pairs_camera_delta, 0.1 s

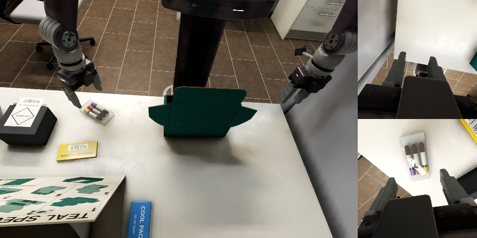R -312 -82 635, -10 56 82, -49 69 -53, 84. L 397 -73 656, -9 57 82, -99 -2 -10, 44. Base. Camera 607, 10 -55 -83

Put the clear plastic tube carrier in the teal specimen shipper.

R: position x=+3 y=+32 z=+34 rotation rx=-0.1 ry=+0.0 rz=+0.1 grip=-4 | L: position x=+0 y=+1 z=+0 rotation rx=+0.1 ry=+0.0 rz=+0.0 | base forward=+0 left=+0 turn_left=+0.0
